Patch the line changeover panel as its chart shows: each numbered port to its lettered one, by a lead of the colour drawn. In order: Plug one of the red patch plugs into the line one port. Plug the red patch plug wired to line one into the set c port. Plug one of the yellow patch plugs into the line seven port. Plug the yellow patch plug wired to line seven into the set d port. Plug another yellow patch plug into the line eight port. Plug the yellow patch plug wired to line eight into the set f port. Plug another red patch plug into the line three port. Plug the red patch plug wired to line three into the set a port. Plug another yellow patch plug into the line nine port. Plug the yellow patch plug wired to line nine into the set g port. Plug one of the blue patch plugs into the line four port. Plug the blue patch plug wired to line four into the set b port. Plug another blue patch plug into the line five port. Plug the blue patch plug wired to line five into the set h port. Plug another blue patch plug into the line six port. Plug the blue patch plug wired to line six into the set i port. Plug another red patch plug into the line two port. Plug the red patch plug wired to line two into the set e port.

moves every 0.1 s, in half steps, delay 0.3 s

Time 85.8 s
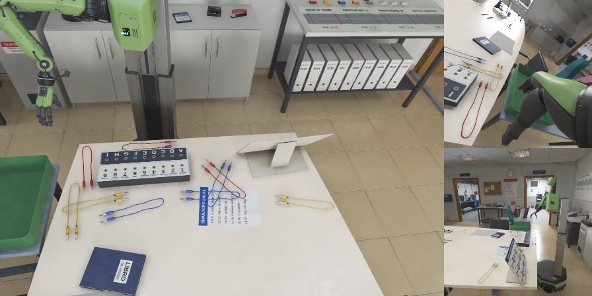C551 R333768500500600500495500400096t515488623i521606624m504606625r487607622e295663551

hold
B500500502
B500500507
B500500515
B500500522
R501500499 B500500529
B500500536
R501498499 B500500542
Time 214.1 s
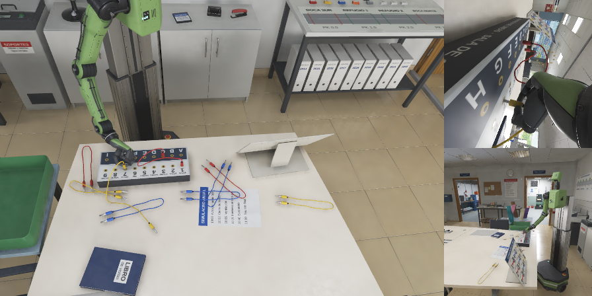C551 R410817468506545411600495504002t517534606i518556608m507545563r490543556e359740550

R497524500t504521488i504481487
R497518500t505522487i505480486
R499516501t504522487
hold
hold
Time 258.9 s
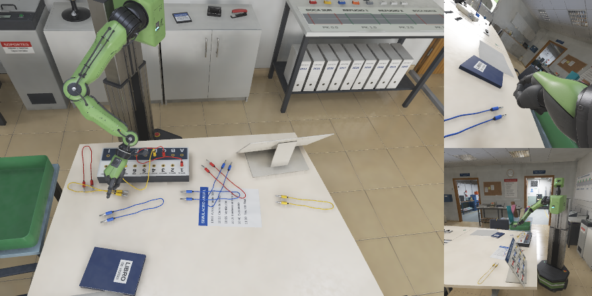C551 R410801432481595475464469412000t533578595i529610622m506541564r490538559e371723493

R508480509497510503500
hold
hold
R500500500500500500500
B500500498
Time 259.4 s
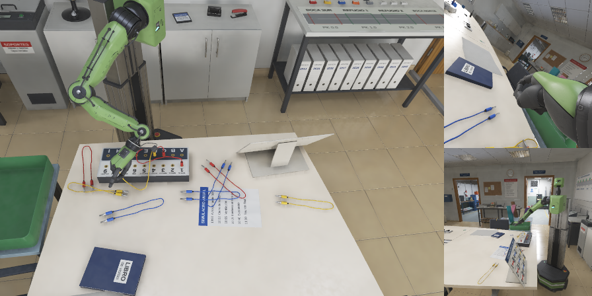C551 R415792437473593474450464421000t533578595i529610622m506541564r490538559e376728494

B500500489
B500500472
R496502501 B500500455
B500500447
B500500451
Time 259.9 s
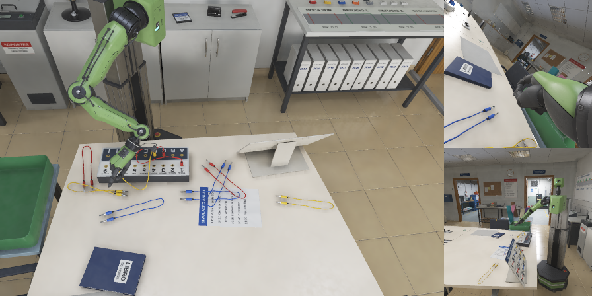C551 R413792437473593475449464422000t533578595i529610622m506541564r490538559e375728494

B500500464
R503498500 B500500483
R504498499
R504498499
hold
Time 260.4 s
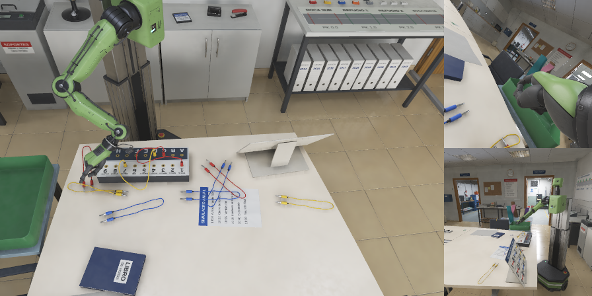C551 R385792440469593480437464431000t533578595i529610622m506541564r490538559e358728502

hold
hold
R500502500
R500512500e500512500
R500520500e500520500
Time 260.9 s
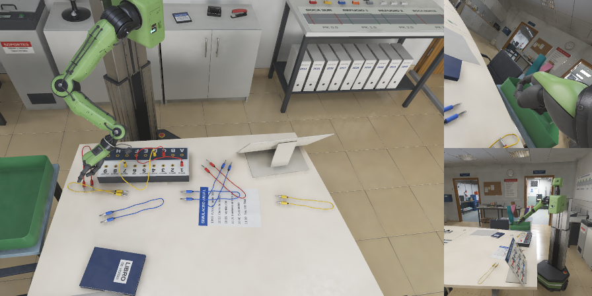C551 R385792439469593480437464432000t533578595i529610622m506541564r490538559e357728502

R501518501e500518500
hold
hold
R500498500
hold
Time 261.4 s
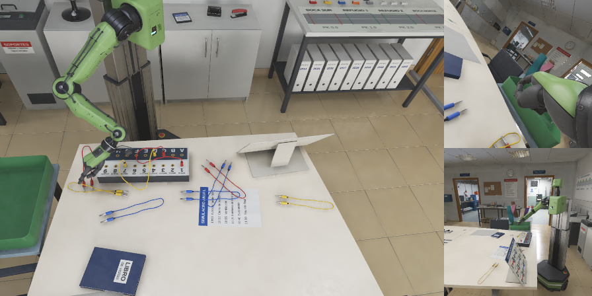C551 R385795440469593480437464432000t533578595i529610622m506541564r490538559e357731502

hold
R513512499506504497500
R531526498511510495500
R551538499519514491500
R569546501523514489500
